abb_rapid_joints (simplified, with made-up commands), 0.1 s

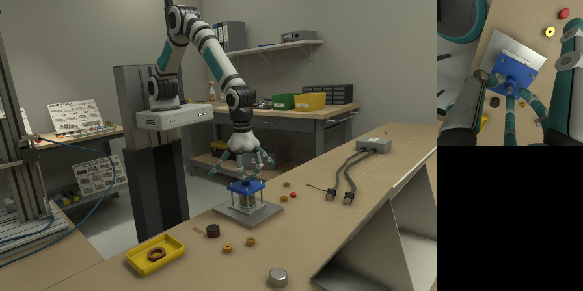R joints 12 42 97 0 41 19, 610 -116 135, 0 0 -100, 86 -52 0, 35, tips 0 -26 147, 112 -37 130, 15 21 147, -15 21 147, -110 -36 132. Torso joints 741. Camera 1165 -801 465, -68 70 -25, 73 68 -8
MoveAbsJ [12.0,41.7,97.1,0.3,41.0,18.8], v10, fine, tool0;
g_MoveTo 35.2;
Set_thumb [0.0,-25.7,146.8];
Set_index [112.3,-36.6,129.5];
Set_middle [14.9,20.9,146.8];
Set_ring [-15.1,20.5,146.5];
Set_little [-109.8,-35.7,132.0];
Set_torso [741.3];

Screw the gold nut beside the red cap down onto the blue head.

MoveAbsJ [11.1,38.4,97.0,0.3,44.5,13.3], v200, fine, tool0;
g_MoveTo 34.3;
Set_thumb [0.0,-24.9,146.8];
Set_index [112.6,-36.9,128.9];
Set_middle [15.6,20.7,146.9];
Set_ring [-15.1,20.3,146.5];
Set_little [-112.8,-36.7,129.0];
